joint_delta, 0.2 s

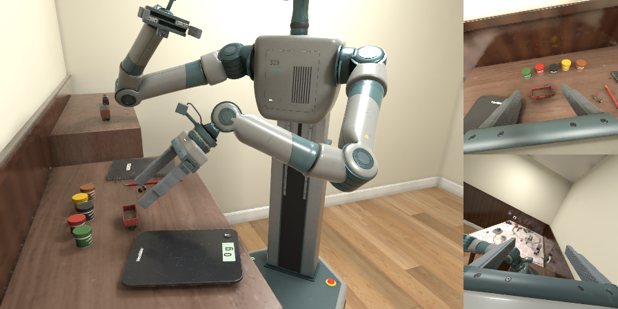R joints 51 59 -1 142 -99 62 11, 500 -218 449, 72 69 -7, 68 -66 32, 128. L joints 58 6 -57 92 -143 67 22, 732 -166 85, 55 -57 -62, -72 -70 0, 105. Torso joints 760. Camera 1275 323 436, -85 -40 -35, -43 90 0

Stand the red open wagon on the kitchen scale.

L497491496475496483491497
